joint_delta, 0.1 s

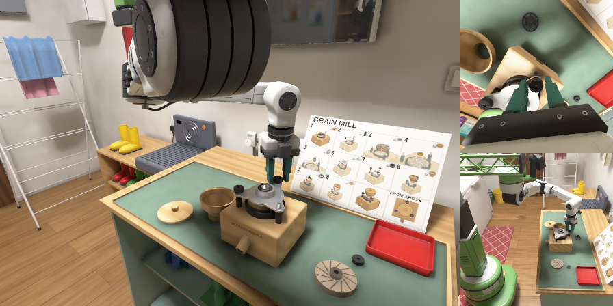R joints -70 79 101 110 -75 -83 92, 737 95 170, 0 0 -100, 73 -68 0, 36. Torso joints 428. Camera 149 -194 516, 73 57 -38, 61 -79 -3

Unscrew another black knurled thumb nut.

R505528523502486535791500
